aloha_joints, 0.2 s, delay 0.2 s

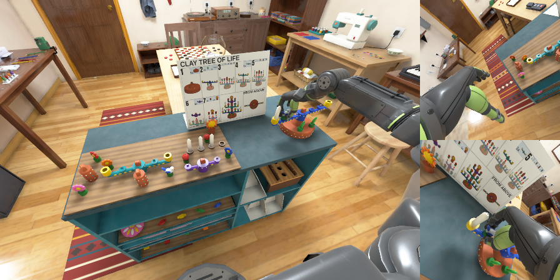R joints 77 73 -76 78 87 -54 -5, 546 -495 112, 1 -2 -100, 99 13 1, 15, tips 14 31 124, 23 60 125, 6 63 125, -10 43 56, -22 42 51. L joints 114 93 -83 122 87 -84 29, 376 398 265, 1 0 -100, -100 0 -1, 96, tips 15 12 123, 21 -106 124, 4 -106 125, -13 -107 122, -28 -104 102. Torso joints 344. Base. Camera 98 -25 535, 67 -21 -71, -30 -95 0
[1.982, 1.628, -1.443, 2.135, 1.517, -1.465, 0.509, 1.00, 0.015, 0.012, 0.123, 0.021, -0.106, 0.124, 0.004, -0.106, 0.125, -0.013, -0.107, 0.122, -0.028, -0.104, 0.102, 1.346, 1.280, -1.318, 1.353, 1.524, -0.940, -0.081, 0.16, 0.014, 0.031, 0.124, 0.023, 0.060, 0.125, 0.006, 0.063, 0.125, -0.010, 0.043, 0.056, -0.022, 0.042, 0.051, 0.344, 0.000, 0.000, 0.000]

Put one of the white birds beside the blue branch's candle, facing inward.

[1.982, 1.628, -1.443, 2.135, 1.517, -1.465, 0.509, 1.00, 0.015, 0.012, 0.123, 0.021, -0.106, 0.124, 0.004, -0.106, 0.125, -0.013, -0.107, 0.122, -0.028, -0.104, 0.102, 1.346, 1.281, -1.318, 1.353, 1.524, -0.940, -0.081, 0.27, 0.014, 0.024, 0.125, 0.023, 0.067, 0.125, 0.006, 0.069, 0.125, -0.011, 0.042, 0.057, -0.022, 0.042, 0.051, 0.344, 0.000, 0.000, 0.000]
